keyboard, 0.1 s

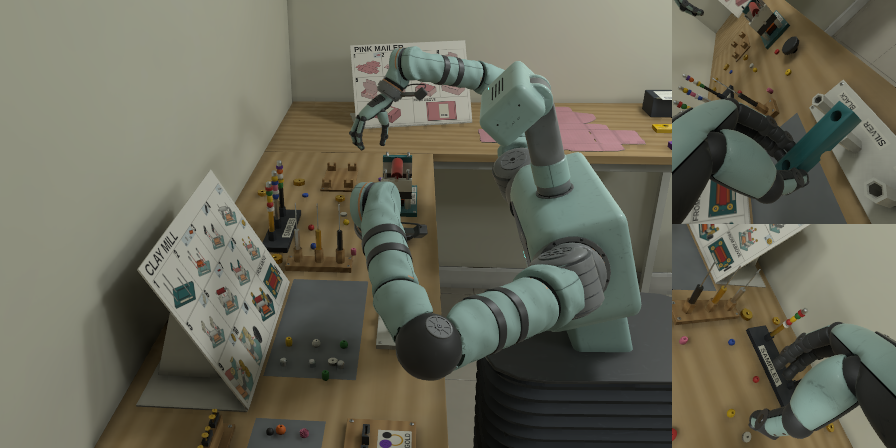R 71 556 1618, 0 100 0, -93 0 -35, 42, tips 13 12 105, 20 67 105, 5 66 106. L 61 654 1173, 0 100 0, 6 0 -100, 12, tips 13 -27 104, 19 -52 105, 6 -52 105. Base. Camera 783, -1 43 90, 100 2 0

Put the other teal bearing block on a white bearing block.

R> s1 L> s1 x11 B 0 -8 0.0
